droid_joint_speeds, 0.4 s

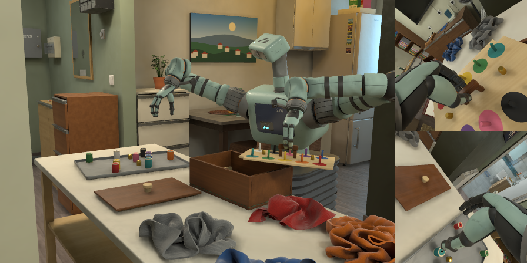R joints 112 85 -74 116 110 -92 86, 532 -236 241, 0 0 -100, 100 0 0, 67, tips 13 0 105, 18 79 105, 3 79 105. L joints 114 95 -84 136 104 -103 126, 468 287 183, 5 0 -100, -89 -45 -5, 7, tips 11 -29 104, 17 -49 105, 3 -50 105. Torso joints 162. Base. Camera 1515 948 442, -69 -70 -17, -71 70 0

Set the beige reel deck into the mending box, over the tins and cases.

[0.00, 0.00, 0.00, 0.00, 0.00, 0.00, 0.00, 0.17, 0.000, 0.000, 0.000, 0.000, 0.000, 0.000, 0.000, 0.000, 0.000, -0.06, -0.34, 0.13, 0.00, -0.17, 0.26, -0.28, 1.00, 0.000, 0.000, 0.000, 0.000, 0.000, 0.000, 0.000, 0.000, 0.000, 0.000, 0.000, 0.000, 0.000]
